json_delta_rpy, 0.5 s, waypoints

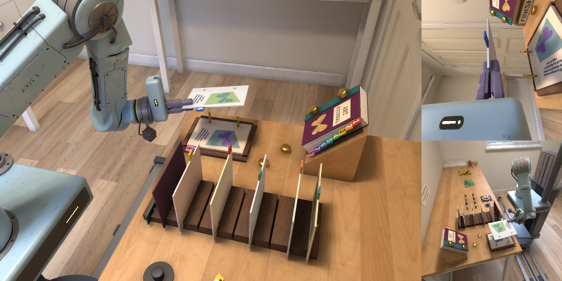R 376 409 129, 95 30 8, 13 -16 -98, 2. Base. Camera 653 -213 611, -26 70 -66, 95 29 -6

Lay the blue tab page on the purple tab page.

{"arm": {"position": {"x": 0.5, "y": -1.1, "z": -61.8}, "rotation": {"roll": 6.4, "pitch": 7.2, "yaw": -6.6}, "grip": 0.00}}
